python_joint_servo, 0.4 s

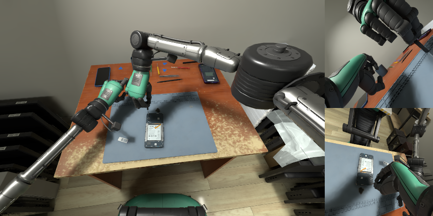R joints 92 -1 -94 52 113 -93 -100, 481 61 845, 10 -15 -98, -89 42 -16, 0, tips 16 37 124, 21 50 122, 4 48 119, -9 33 67, -19 34 62. L joints 10 39 -23 106 -14 -4 41, 578 161 825, 73 -24 -63, -54 37 -76, 10, tips 17 -29 107, 18 -65 108, 7 -44 74, -10 -41 65, -21 -40 59. Torso joints 216. Base. Head 0 44. Camera 148 0 1257, 60 0 -80, 0 -100 0
right.servo_j([1.608, -0.019, -1.641, 0.910, 1.980, -1.616, -1.744])
right.gripper.move(0.000)
right.move_thumb(0.016, 0.037, 0.124)
right.move_index(0.021, 0.050, 0.122)
right.move_middle(0.004, 0.048, 0.119)
right.move_ring(-0.009, 0.033, 0.067)
right.move_little(-0.019, 0.034, 0.062)
left.servo_j([0.172, 0.674, -0.394, 1.845, -0.240, -0.064, 0.721])
left.gripper.move(0.010)
left.move_thumb(0.017, -0.029, 0.107)
left.move_index(0.018, -0.065, 0.108)
left.move_middle(0.007, -0.044, 0.074)
left.move_ring(-0.010, -0.041, 0.065)
left.move_little(-0.021, -0.040, 0.059)
torso.move(0.216)
base.move(0.000, 0.000, 0.000)
head.move(0.003, 0.766)

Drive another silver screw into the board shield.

right.servo_j([1.609, -0.014, -1.637, 0.916, 1.981, -1.611, -1.724])
right.move_thumb(0.016, 0.044, 0.122)
right.move_index(0.020, 0.047, 0.121)
right.move_middle(0.005, 0.046, 0.118)
right.move_ring(-0.009, 0.032, 0.068)
right.move_little(-0.019, 0.033, 0.063)
head.move(0.004, 0.766)
